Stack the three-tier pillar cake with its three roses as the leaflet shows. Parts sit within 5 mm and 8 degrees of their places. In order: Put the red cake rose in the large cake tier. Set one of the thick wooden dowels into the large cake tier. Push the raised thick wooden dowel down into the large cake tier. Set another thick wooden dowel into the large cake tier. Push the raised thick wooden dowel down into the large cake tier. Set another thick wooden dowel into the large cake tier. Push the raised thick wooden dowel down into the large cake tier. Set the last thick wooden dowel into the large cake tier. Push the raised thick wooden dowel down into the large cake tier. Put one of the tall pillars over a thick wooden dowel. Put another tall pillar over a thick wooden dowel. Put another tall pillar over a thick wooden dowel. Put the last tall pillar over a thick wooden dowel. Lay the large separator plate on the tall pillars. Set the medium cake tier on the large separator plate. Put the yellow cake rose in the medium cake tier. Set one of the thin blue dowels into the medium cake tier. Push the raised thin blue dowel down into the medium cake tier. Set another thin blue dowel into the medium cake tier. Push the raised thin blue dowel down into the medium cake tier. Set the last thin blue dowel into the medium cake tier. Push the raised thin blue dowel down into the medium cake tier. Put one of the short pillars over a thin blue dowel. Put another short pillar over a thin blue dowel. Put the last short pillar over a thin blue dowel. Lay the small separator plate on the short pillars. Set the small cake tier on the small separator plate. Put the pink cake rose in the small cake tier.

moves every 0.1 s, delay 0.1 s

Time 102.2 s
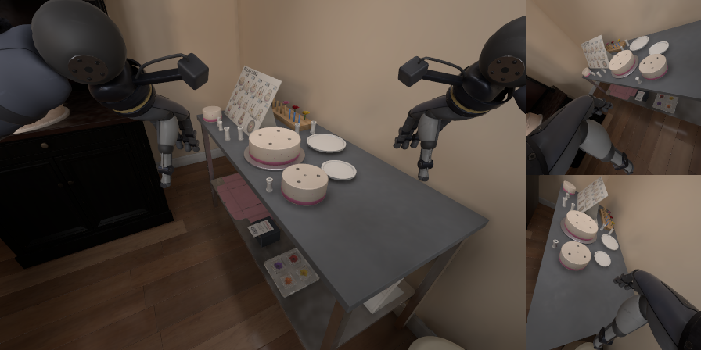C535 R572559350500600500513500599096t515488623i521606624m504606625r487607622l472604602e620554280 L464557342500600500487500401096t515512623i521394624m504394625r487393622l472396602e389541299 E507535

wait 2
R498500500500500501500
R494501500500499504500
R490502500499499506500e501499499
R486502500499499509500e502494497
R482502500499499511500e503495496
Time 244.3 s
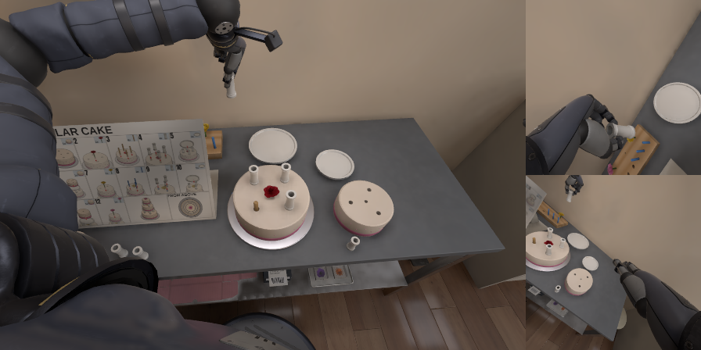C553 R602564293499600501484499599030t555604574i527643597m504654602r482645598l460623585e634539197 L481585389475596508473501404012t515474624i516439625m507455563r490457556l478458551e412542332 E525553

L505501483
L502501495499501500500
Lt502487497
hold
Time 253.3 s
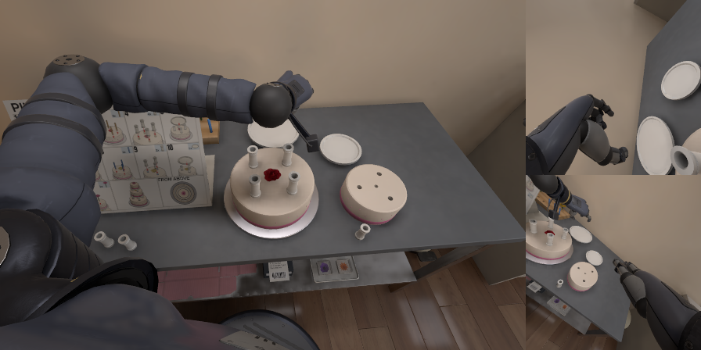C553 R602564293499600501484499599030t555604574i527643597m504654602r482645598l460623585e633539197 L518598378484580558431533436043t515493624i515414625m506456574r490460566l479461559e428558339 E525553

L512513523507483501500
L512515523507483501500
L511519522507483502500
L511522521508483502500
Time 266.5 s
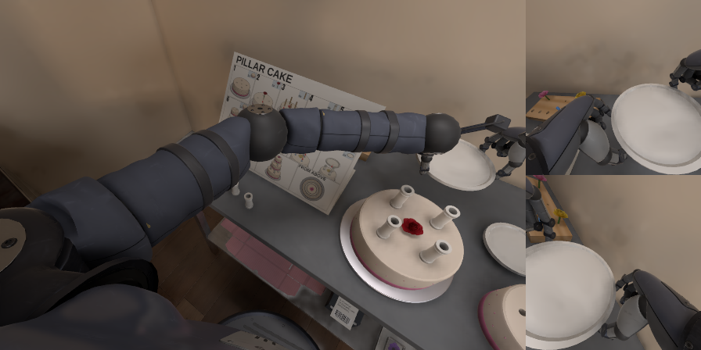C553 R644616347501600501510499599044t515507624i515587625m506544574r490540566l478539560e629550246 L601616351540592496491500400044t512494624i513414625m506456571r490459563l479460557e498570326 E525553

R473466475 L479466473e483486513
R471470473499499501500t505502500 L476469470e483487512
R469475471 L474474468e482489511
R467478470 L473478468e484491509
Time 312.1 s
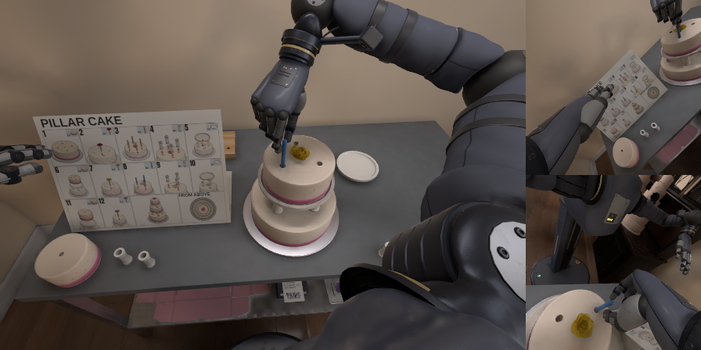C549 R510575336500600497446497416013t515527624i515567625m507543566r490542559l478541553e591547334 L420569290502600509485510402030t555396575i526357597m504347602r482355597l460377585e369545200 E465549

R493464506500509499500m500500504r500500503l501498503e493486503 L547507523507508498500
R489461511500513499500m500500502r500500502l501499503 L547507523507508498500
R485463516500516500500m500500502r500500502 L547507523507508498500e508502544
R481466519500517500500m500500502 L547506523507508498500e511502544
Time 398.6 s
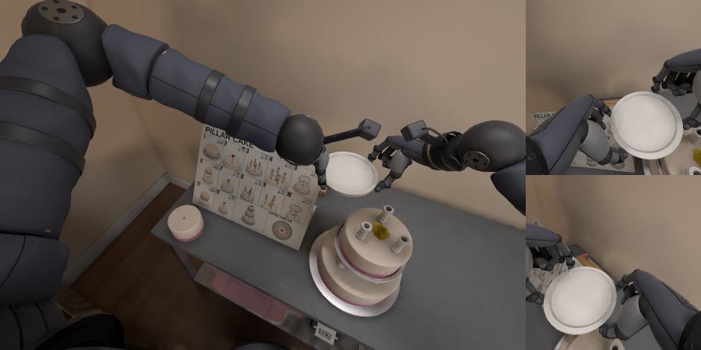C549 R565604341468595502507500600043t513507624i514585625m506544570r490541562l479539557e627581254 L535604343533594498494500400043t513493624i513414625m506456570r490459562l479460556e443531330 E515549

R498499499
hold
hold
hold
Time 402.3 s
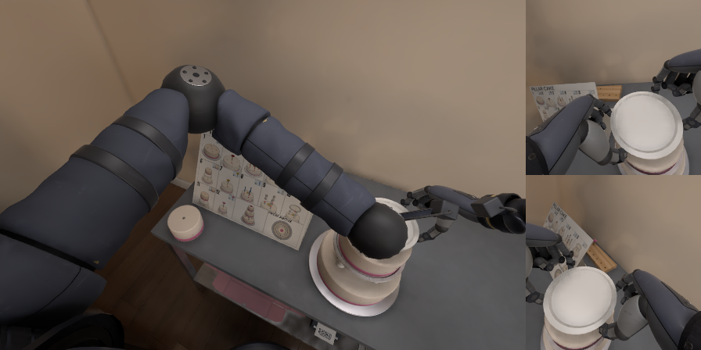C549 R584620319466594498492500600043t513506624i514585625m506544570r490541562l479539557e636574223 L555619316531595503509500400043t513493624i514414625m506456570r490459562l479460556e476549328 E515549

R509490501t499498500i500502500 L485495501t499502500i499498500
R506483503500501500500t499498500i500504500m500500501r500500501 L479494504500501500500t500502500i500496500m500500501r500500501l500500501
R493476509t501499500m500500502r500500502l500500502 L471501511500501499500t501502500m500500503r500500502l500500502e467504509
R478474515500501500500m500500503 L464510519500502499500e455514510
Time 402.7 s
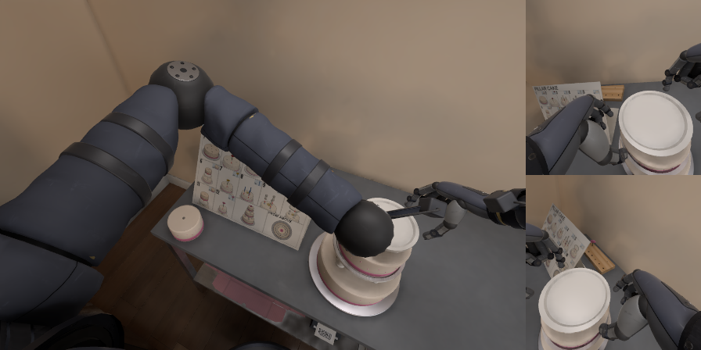C549 R587616320466594498492499600045t513505624i514586625m506544570r490541562l479539557e636573222 L549617317531595503508500400044t513494624i514413625m506456570r490459563l479460557e470548330 E515549

R465480520500502501500t502500500r500500502 L461519524500502499500t501501500m500500503r500500502
R458488522500502501500m500500502r500500502 L461523525500502498500l500500501
R455495521500502501500i501500500l501500501 L464525523500502498500t501500500
R456500520500502501500 L467526521500502499500r500501501e459508499
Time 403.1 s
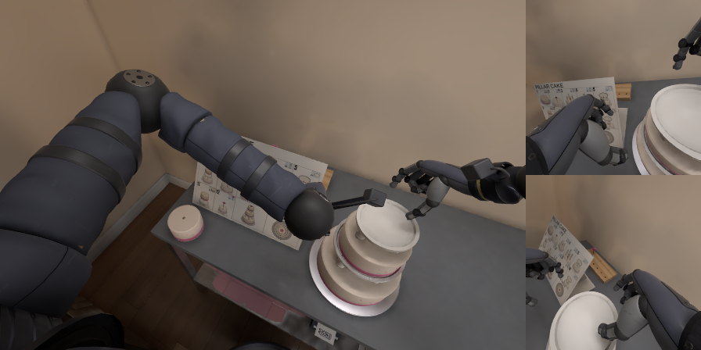C549 R574607327464593499495499600046t515505624i514588625m506544573r490541565l478539559e634578235 L534624326533594502505500400046t514495624i515412625m506457574r490459565l478460559e451554333 E515549

R463504516500502501500e485512533 L474525517
R473507512 L482520512500501499500
R487505506 L491511506
R496503501
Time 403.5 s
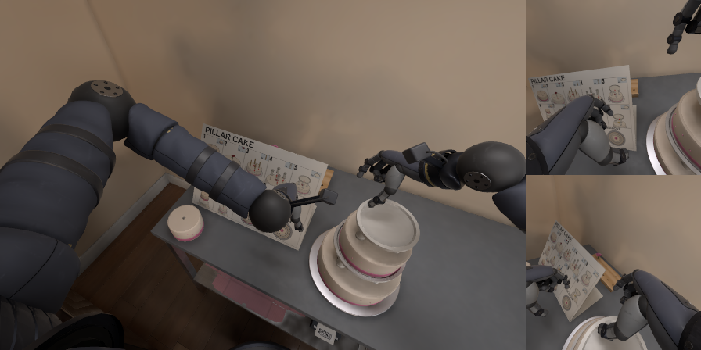C549 R559609335463593499497500600046t515505624i515588625m506544574r490541566l479539559e627584250 L522634333535594501503500400046t515495624i515412625m506457574r490460566l478460559e437558332 E515549

L501500500
L501500499
B500500501
B500500509
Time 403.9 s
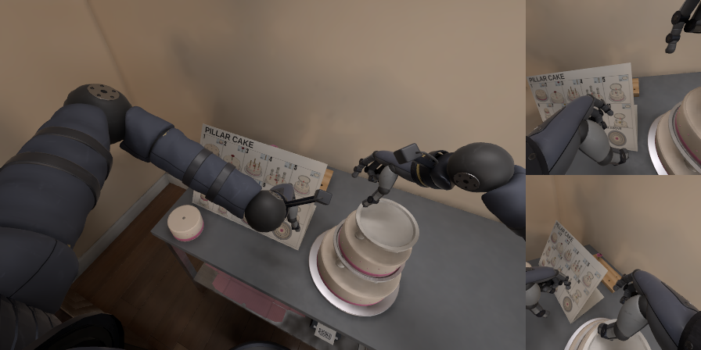C549 R557609335463593499497500600046t515505624i515588625m506544574r490541566l479539559e626584251 L522635334535594501503500400046t515495624i515412625m506457574r490460566l478460559e436558332 E515549

B500500525
L499500500 B500500543
R498499501 B500500557
R497500501 L497500501 B500500565
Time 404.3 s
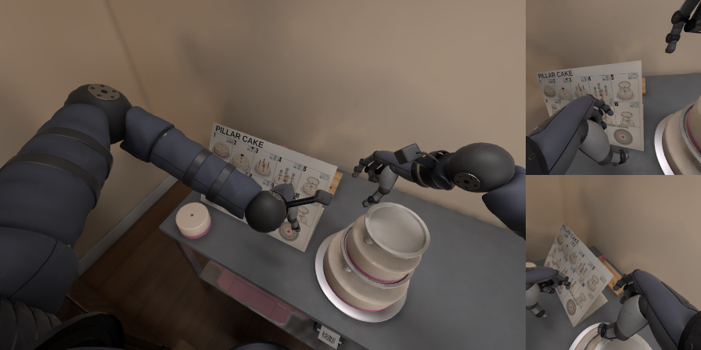C549 R557609335463593499497499600046t515505624i515588625m506544574r490541566l479539559e626584251 L521635334535594501503500400046t515495624i515412625m506457574r490460566l478460559e435558332 E515549

R497500501 B500500567
R499500500r500499500 B500500563
B500500554
B500500541
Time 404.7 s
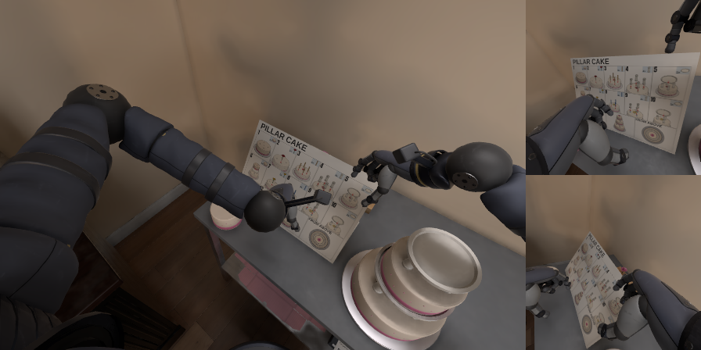C549 R557609335463593499497500600046t515505624i515588625m506544574r490541566l479539559e627585251 L521635334535594501503500400046t515495624i515412625m506457574r490460566l478460559e436558332 E515549

R502500499 B500500525
hold
R502500499 L502500499
hold
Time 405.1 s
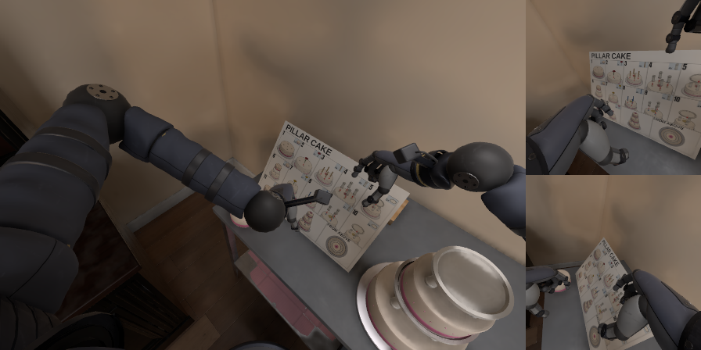C549 R557609335464593499497500600046t515505624i515588625m506544574r490540566l479539559e627585251 L521635334535594501503500400046t515495624i515412625m506457574r490460566l478460559e436558332 E515549

hold
hold
hold
R498488495500501500500t500507500i500494500 L502490508500501500500t500493500i500508500
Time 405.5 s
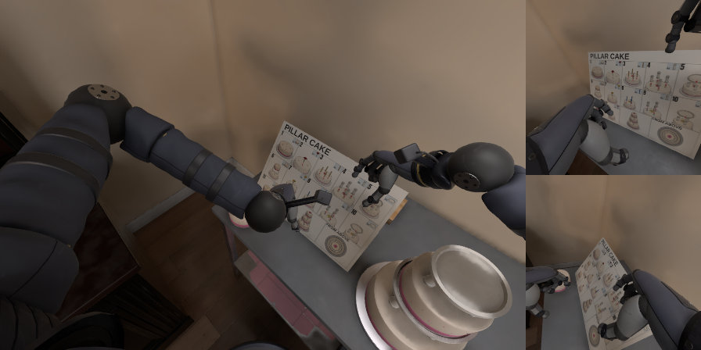C549 R557609335463593499497500600046t515505624i515588625m506544574r490540566l479539559e626585251 L522635334535594501503500400046t515495624i515412625m506457574r490460566l478460559e436558332 E515549

R496475489500502500500t500511500 L505480518500503500500t500498500i500503500
R493463485500502500500t500505500i500494500 L500471527500504499500t500497500i500504500m500500498r500499499l501500499
R491458483500503500500t500504500i500495500 L492466531500505499500t500496500i500505500m500500501r500499500l501501501e477472494
R488455481500503500500t500503500i500495500 L483464534500506499500m500500501e469469491
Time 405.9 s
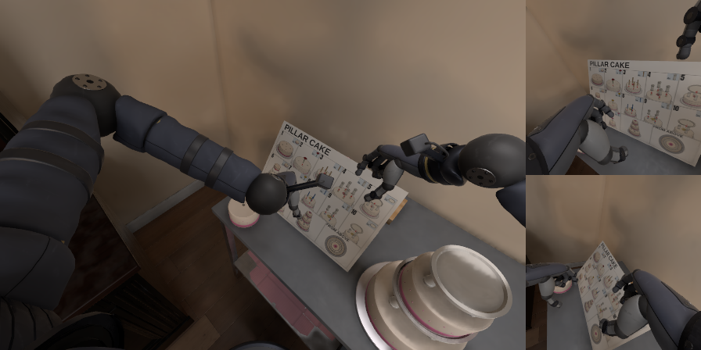C549 R556600331463593500499499600035t515513624i515582625m506544574r490540566l479539559e627581251 L522628340535594500499500400040t515491624i515416625m506457574r490460566l478460559e432553332 E515549

R485453481500503500500t500503500 L477467534500507499500t500496500i500505500m500500501r500500501e464473487
R483452481500504501500i500497500 L472471534500507499500t500496500e462478484
R481455480499504501500t500501500i500497500m500500498r500501498l500500499 L469476533500507499500t500496500e465485483
R477456481499504500500t500501500i500498500m500499500r500501500l500499500 L465481534500508499500t500498500i500503500m500500499r500500499l500499499e465488482
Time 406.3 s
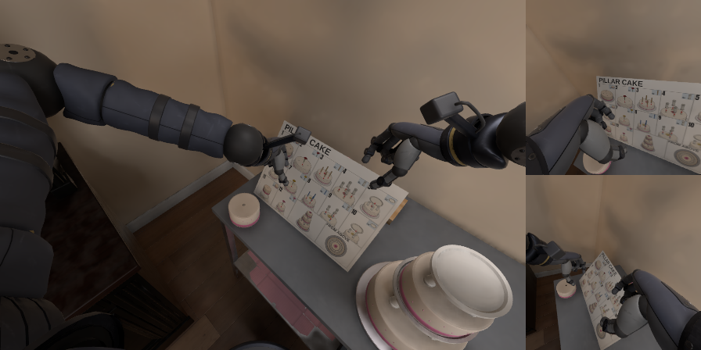C549 R550580323463593503505499600030t515516624i515578625m506544574r490540566l479539559e627573258 L514614355536593496490500401033t515487624i515422625m506457574r490460566l479461560e418541327 E515549

R472459483500504500500i500501500m500500501 L461489533500508499500t500498500i500501500m500499500r500500499e469491482
R465465485500505500500m500500501r500500501l500500501 L458500530500508499500t501498500i501503500m500500499e472498483
R458473488499505500500e471469541 L458510527500508500500t500499500i500499500m500500501r500500501e474509485
R453489495499505501500e470467535 L459523522500508500500r500500501l500500501e479518489
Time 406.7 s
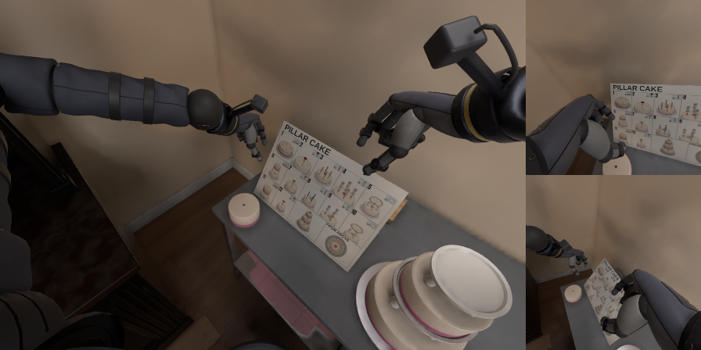C549 R538563316463593505512499599029t515516624i515577625m506543574r490541566l479539560e620562272 L498609369537592492478500402029t515484624i515423625m506456574r490460566l479460559e404538319 E515549

R452505501500505501500e467476531 L463532517500508499500e482524491
R456521507500505500500 L469540512500508499500e487528494
R462531511500505500500 L475544507500508500500e493524497
R469538514500505501500 L479548503500508500500e499523501
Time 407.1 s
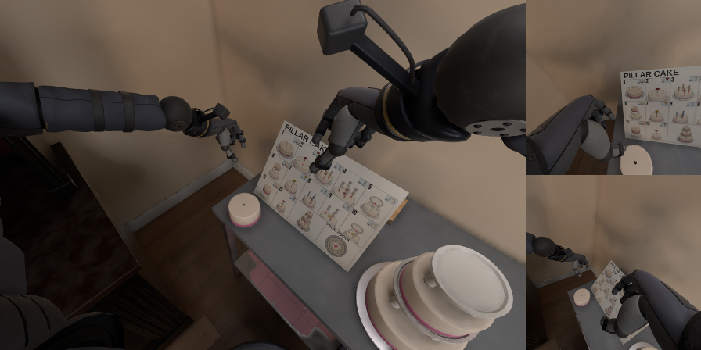C549 R519564316463593508519500598029t515516624i515577625m506544574r490541566l479539560e606552287 L482622376537592487467500406029t515483624i515423625m506456575r490460566l479461560e397547315 E515549

R474542515500505501500 L483549501500508500500
R478544517500505501500 L486550499501507499500
R480546517501505501500 L488550498501507499500
R483547518501505501500 L489549496500506500500
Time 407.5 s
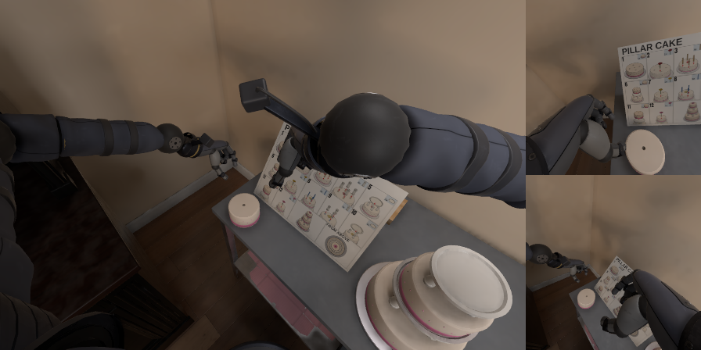C549 R506582323463592510527500596029t515516624i515578625m506544574r490541566l479539560e595561293 L474643377536592482457500410029t515483624i515423625m506456575r490460566l479461560e396560315 E515549

R485547518500505501500e485525502 L492545495500505500500
R488547518500506500500e485522502 L495539495500505500500
R491548518501506500500e487523500 L496531496
R492548519501505501500e489527497 L498518497501502500500
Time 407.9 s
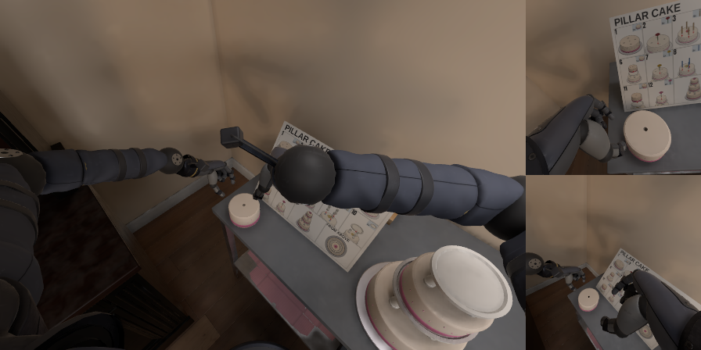C549 R500602331463592513534500594029t515516624i515578625m506544574r490541566l479539560e589572294 L471662375535591479450500414029t515483624i515423625m506456575r490460566l479461560e398577312 E515549

R494548519500505501500e489531494 L499506499
R496548518500505500500
R497549519501505500500
R498549519501504501500
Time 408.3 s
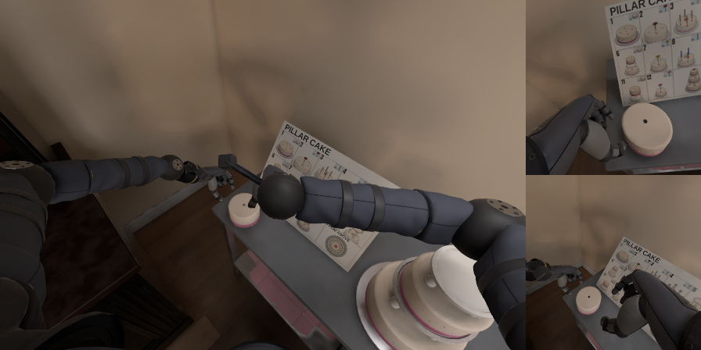C549 R497623339464592516541500591029t515516624i515578625m506544574r490541566l479539560e583584293 L470667374535591479448500415029t515483624i515423625m506456575r490460566l479461560e399580311 E515549

R500549519500504501500e489520494
R502549520500505500500e488517495
R503548520501504500500e486517494
R503546519501504501500e486517493
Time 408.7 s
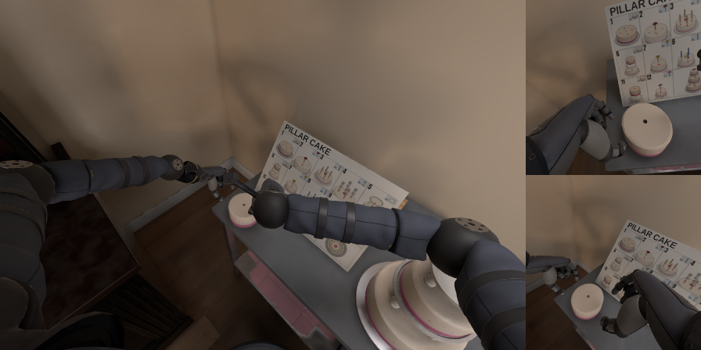C549 R497644347465592518547500588029t515516624i515578625m506544574r490541566l479539560e578593290 L470667374535591479448500414029t515483624i515423625m506456575r490460566l479461560e399580311 E515549

R504542517500504501500e486516494
R505537514500503500500e487514495
R505529512e489510496
R503516507
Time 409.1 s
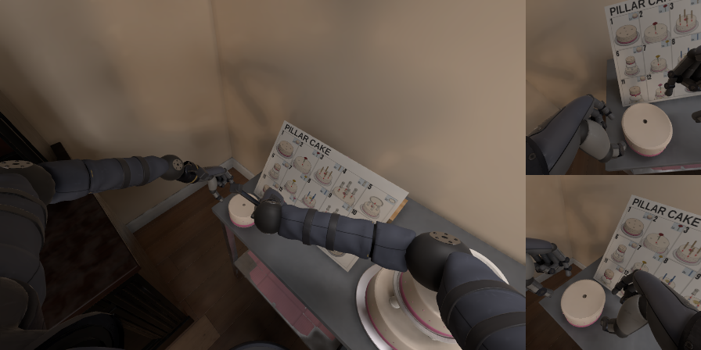C549 R498662355465592520551500586029t515516624i515578625m506544574r490541566l479539560e572599287 L470667374535591479448500414029t515483624i515423625m506456575r490460566l479461560e399580311 E515549

R501505502
R501500500500501500500
hold
hold
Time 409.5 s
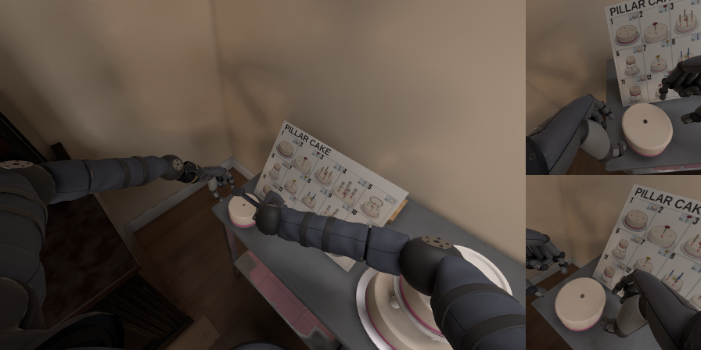C549 R499667357465592521552500586029t515516624i515578625m506544574r490541566l479539560e570601287 L470667374535591479448500414029t515483624i515423625m506456575r490460566l479461560e399580312 E515549

hold
hold
R500508500 L500508500499500500500
R500517500 L501517500
R500522500501500501500 L501522500
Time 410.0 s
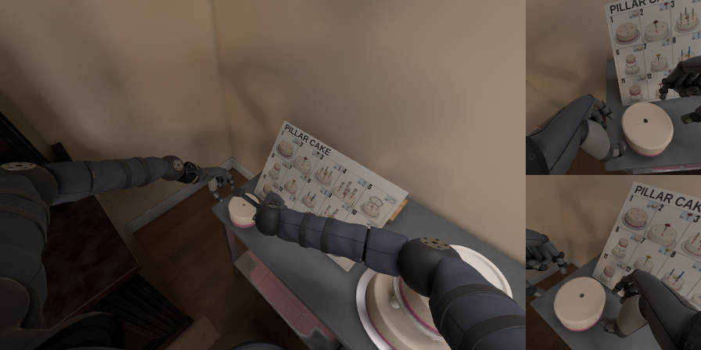C549 R499669357466592521552500585029t515516624i515578625m506544574r490541566l479539560e570602287 L470669374535591479448500414029t515483624i515423625m506456575r490460566l479461560e399581312 E515549

R499521500 L501521500
R497519501 L503520498
R494517503e485512492 L505517497
R491510506e481512492 L510510494
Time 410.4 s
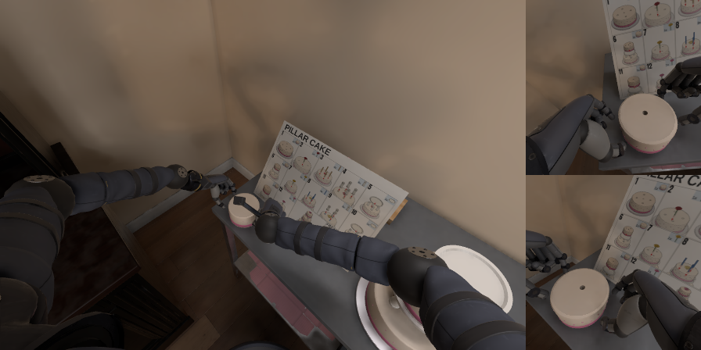C549 R498678357465591522552500585029t515516624i515578625m506544574r490541566l479539560e566606284 L471678374535591478448499415029t515483624i515423625m506456575r490460566l479461560e403589311 E515549

R488504507e480509494 L513503492
R491500505e487504497 L510500495
Ri500499500e494502499 L505500496i501501500
Lt504500500
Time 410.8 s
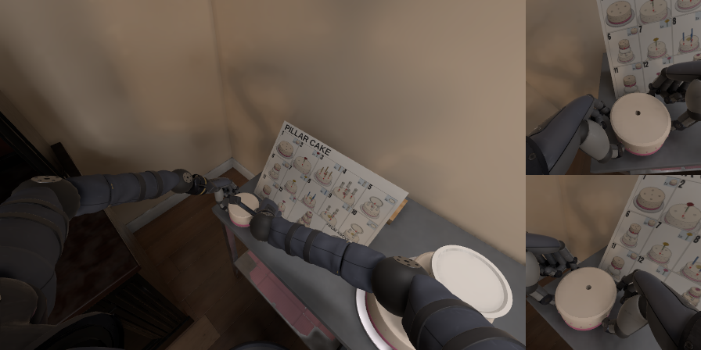C549 R495680360465591522552500585031t512516624i514579625m506544574r490541566l479539560e560609282 L474679372535591479449500414031t512484624i514421625m506456575r490460566l479461560e405590311 E515549

Rt503503500i501497500m500500499r500500499l500500498 Li502503500
R496498500m500500498r500500498 L505499497t504497500i502504500m500500499r500500499l500500499
R496491500m500500497r500500497l500500497 L504493497m500500497r500500498l500500498e498491504
R493483500 L501484496t503496500i501503500r500500497
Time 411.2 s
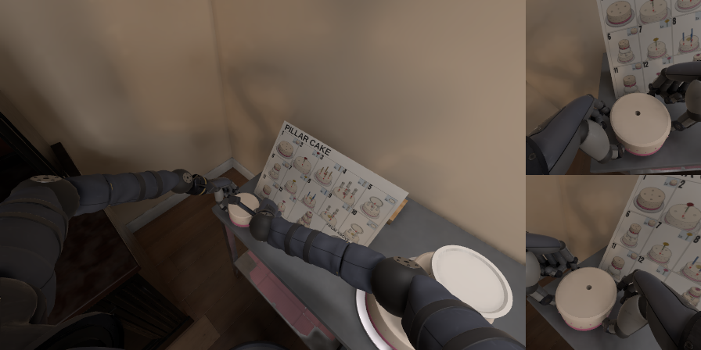C549 R495679359465591521552500585031t512516624i514579625m506544573r490541565l478539558e560610281 L474679372535591479449500414031t512485624i514421625m506456574r490460566l478460559e405589311 E515549

R485475498 L493477495m500500497r500500497l501500498
R478471495 L486473492
R475463492 L483466489
R477456491e498488510 L485458487
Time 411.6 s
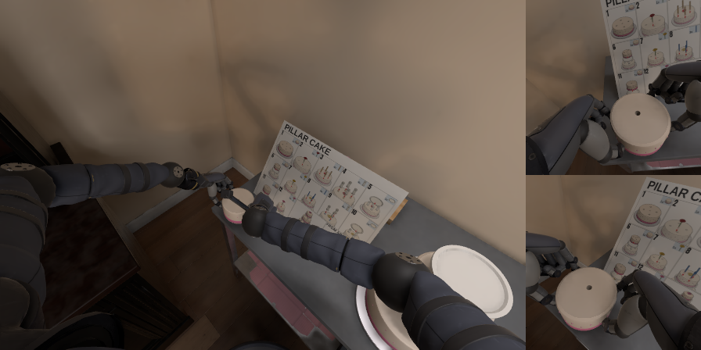C549 R490670358465591521553500585031t512516624i514579625m506544571r490540563l478539557e560608282 L469669371534592479449500414031t512484624i513421625m506456571r490460563l479460557e399581311 E515549

R482451490e501485512 L489454486
R486451488e502486510 L494452485
R490450488e503487509 L498452485
R492449488e503484512 L499452485
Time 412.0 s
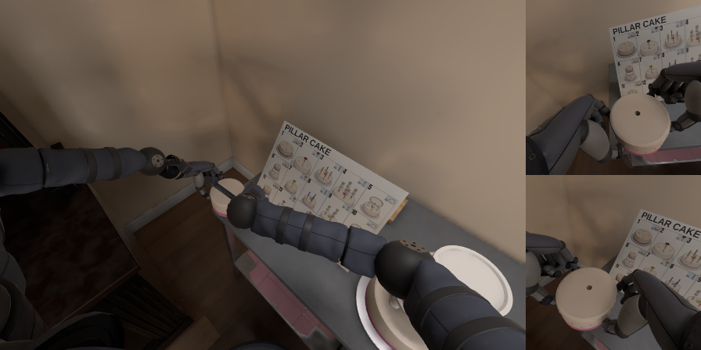C549 R484651353466591522553500585031t512516624i514579625m506544571r490540563l478539557e560604286 L463650366535592479449500414031t511484624i513421625m506456571r490460563l479460557e388568306 E515549

R494450488e505475517 L501452485
R496450489500500500500e506471518 L504451486499502499500
R500450489e507466518 L507451486
R502450489e510460518 L509452485
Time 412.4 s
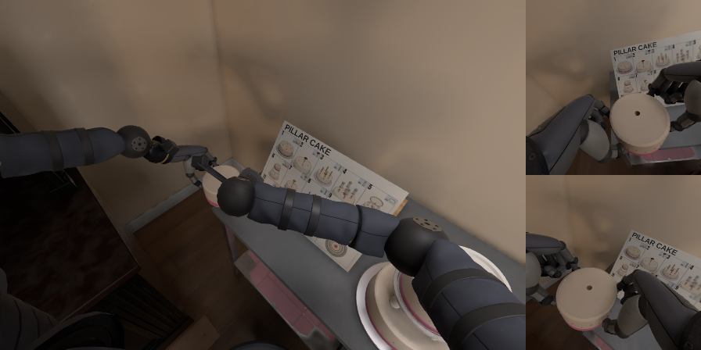C549 R483630348466591522553500585031t511516624i513579625m506544571r490540563l478539557e563594292 L462630361535591479448500415031t511484624i513420625m506456571r490460563l479460557e381558299 E515549

R506450489e512457517 L513452485
R509452489e515456514 L516453486
R515455490e518462509 L522456488
R520461492e521474503 L526462489
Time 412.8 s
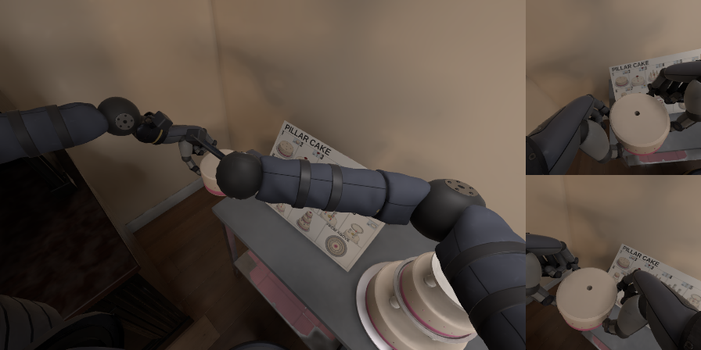C549 R487611344466591522553499585031t511516624i513580625m506544571r490540563l478539557e569578299 L466610357535591479448500415031t511484624i513420625m506456571r490460563l479460557e378553294 E515549

R522474496e521485499 L529474492
R520486499 L527486496
R511494501 L518495498
R502498501
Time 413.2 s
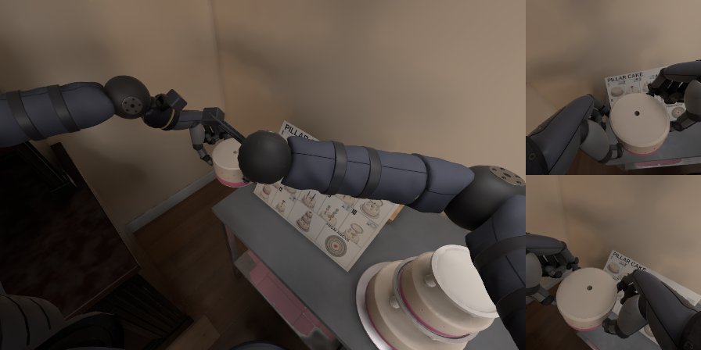C549 R496601342466591522553500585031t511516624i513580625m506544571r490540563l478539557e577570299 L476601355534591479448500415031t511484624i513420625m506456571r490460563l479460557e380550298 E515549

hold
R496498499
L504499496
Lt505497500l500500499 B500500495
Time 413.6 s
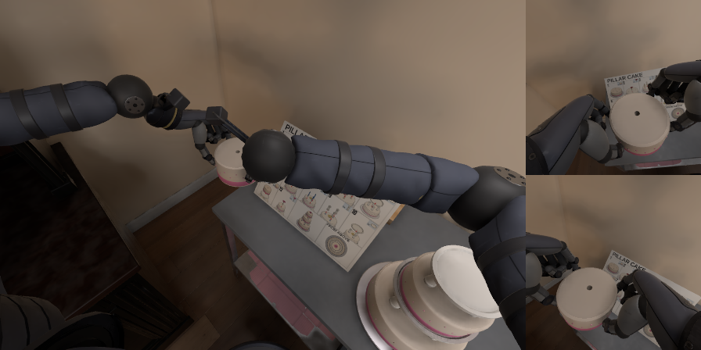C549 R497601342466592522553500585031t511516624i513580625m506544571r490540563l478539557e579570298 L476601355535591479448500415031t511484624i513420625m506456571r490460563l479460557e381549299 E515549

B500500487
B500500476
R499499500 B500500467
L506499497 B500500458
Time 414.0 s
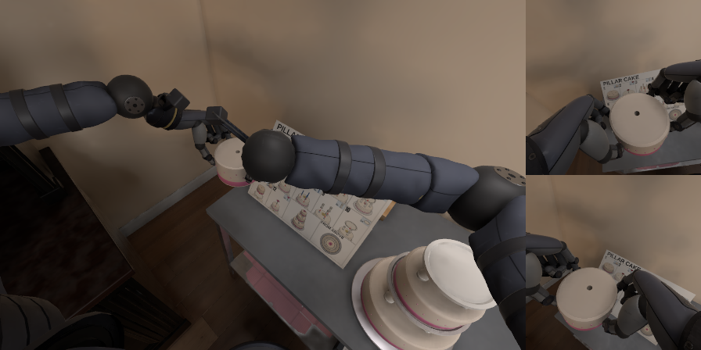C549 R497601342466592522553500585031t511516624i513580625m506544571r490540563l478539557e578570299 L476601355535591479448500415031t511484624i513420625m506456571r490460563l479460556e380550297 E515549

B500500451
B500500443
L505500497500501500500 B500500437
R498499500501500501500 B500500431
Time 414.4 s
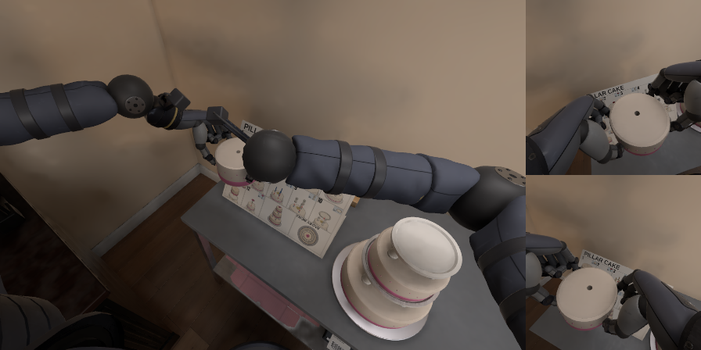C549 R497601342466592522553500585031t511516624i513580625m506544571r490540563l478539557e577570300 L477601355535591479448500415031t511484624i513420625m506456571r490460563l479460556e379549296 E515549

B500500426
B500500422
B500500419
R498498499 B500500417
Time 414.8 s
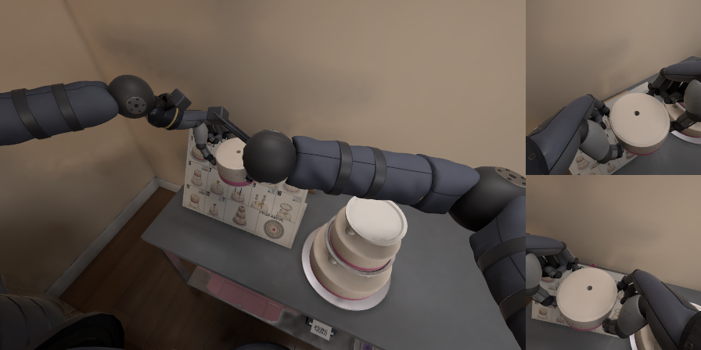C549 R497601342466591522554500584031t511516624i513580625m506544571r490540563l478539557e577570300 L477601355534591479448500415031t511484624i513420625m506456571r490460563l479460556e379549296 E515549

B500500417
B500500418
B500500420
B500500422
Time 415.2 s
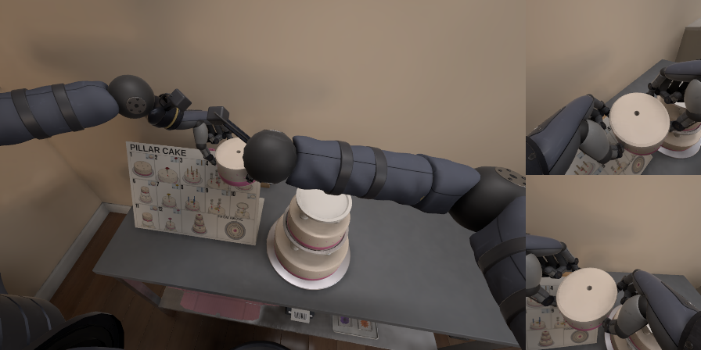C549 R498601342466591522554500584031t511516624i513580625m506544571r490540563l478539557e577570300 L477601355534591479448500415031t511484624i513420625m506456571r490460563l479460556e379549296 E515549

B500500426
B500500431
B500500438
Rt506503500m500500499 B500500445
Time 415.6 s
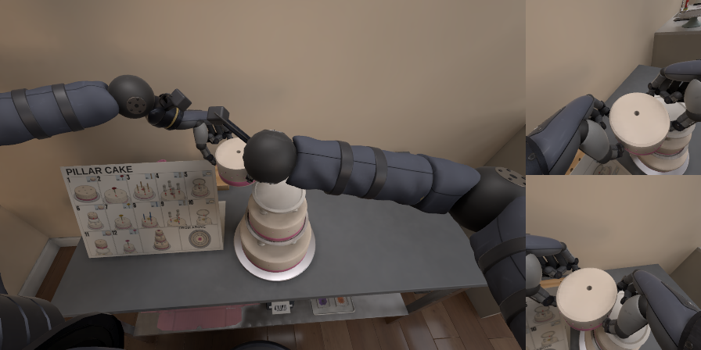C549 R498601342466591522554500584031t511516624i513580625m506544571r490540563l478539557e577570300 L477601355534591479448500415031t511484624i513420625m506456571r490460563l479460556e379549297 E515549

R496499500 B500500453
L502499497 B500500460
B500500469
R496499500 B500500479
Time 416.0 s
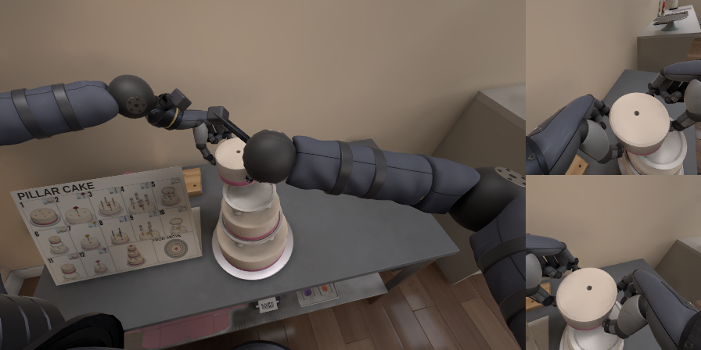C549 R497601342466591522554500584031t511516624i513580625m506544570r490540563l478539557e578570299 L477601355534591479448500415031t511484624i513420625m506456571r490460563l479460556e380549298 E515549

L502499496 B500500489
R495499500 L501499496
hold
hold
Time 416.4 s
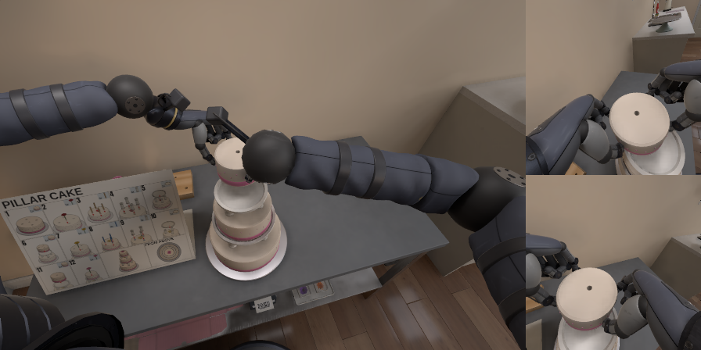C549 R497601342466591522554500584031t511516624i513580625m506544570r490540563l478539557e579570298 L476601355534592479448500415031t511484624i513420625m506456571r490460563l479460556e381549299 E515549

R498499500500499501500
hold
hold
hold
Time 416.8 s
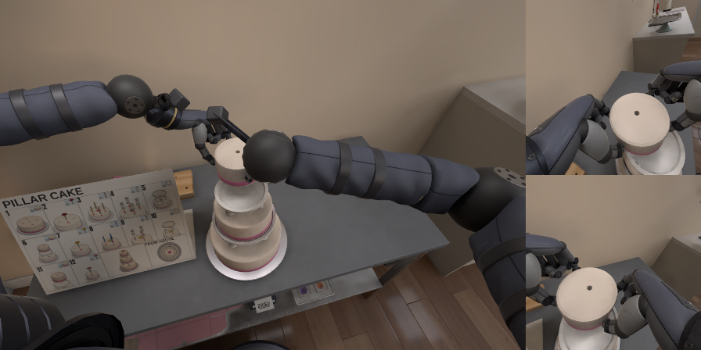C549 R497601342466591522553500585031t511516624i513580625m506544570r490540563l478539557e579570298 L476601355534591479448500415031t511484624i513420625m506456571r490460563l479460556e381549299 E515549

R497503492 L504504489
R498508485501499500500 L505509481
R499511482 L505512478500500500500
R499511484501498501500 L505511480
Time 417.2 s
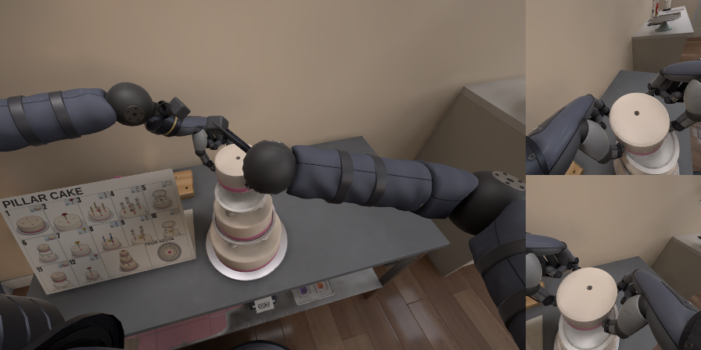C549 R497604338466591522553500585031t511516624i513580625m506544570r490540563l478539557e580572298 L477604351534592479448500415031t511484624i513420625m506456571r490460563l479460556e380550298 E515549

R498507490 L504507487
hold
hold
hold
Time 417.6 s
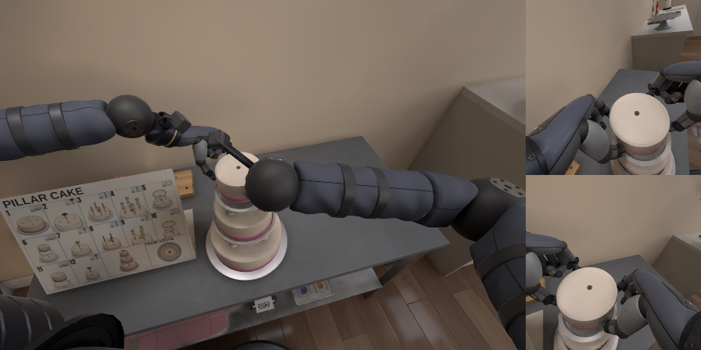C549 R498607335465591522552500585031t512516624i513580625m506544570r490540563l478539557e581575297 L477606348534592479448500414031t511484624i513420625m506456571r490460563l479460556e379551296 E515549

L504500496
hold
hold
hold
R498504499 L504505496499500499500
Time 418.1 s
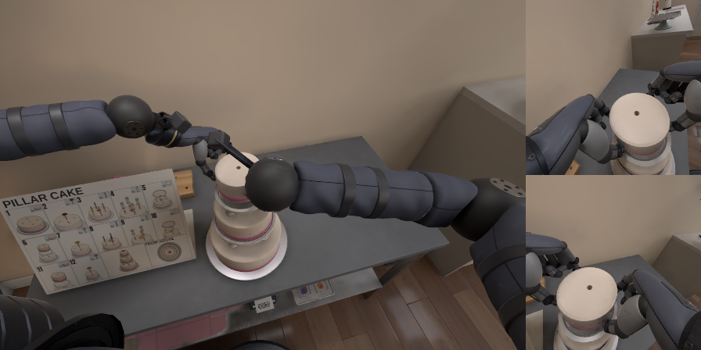C549 R498607335465591522552500585031t512516624i513580625m506544570r490540563l478539557e581575297 L477606348534592479448500414031t511484624i513420625m506456571r490460563l479460556e379551296 E515549

R499508498500500500500 L505510495
R499510499 L505512495499501499500
R498509500 L504510496
R498506500500499501500 L504506496
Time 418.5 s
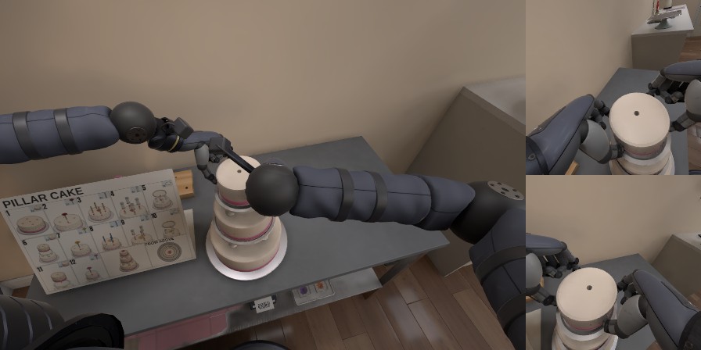C549 R498610334466592521553500585031t512516624i513580625m506544570r490540563l478539557e581576296 L477610347534591479449499414031t511484624i513420625m506456571r490460563l479460556e379552297 E515549

hold
hold
L504501497
hold
